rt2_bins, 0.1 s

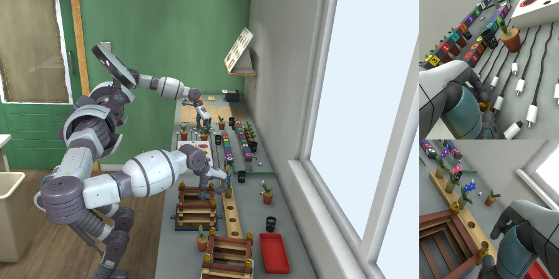R 600 -387 155, 2 -2 -100, 86 50 1, 21, tips 24 30 134, 25 87 135, 9 54 92. L 589 637 2, 0 -1 -100, -72 69 0, 7, tips 24 -38 132, 27 -77 135, 9 -54 82. Base. Camera 507 -1596 976, 5 91 -42, 100 -4 3

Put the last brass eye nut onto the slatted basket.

0 128 127 133 128 128 128 211 128 128 128 128 128 128 128 128 128 128 125 148 128 128 128 255 128 128 128 128 129 128 128 128 128 128 128 128
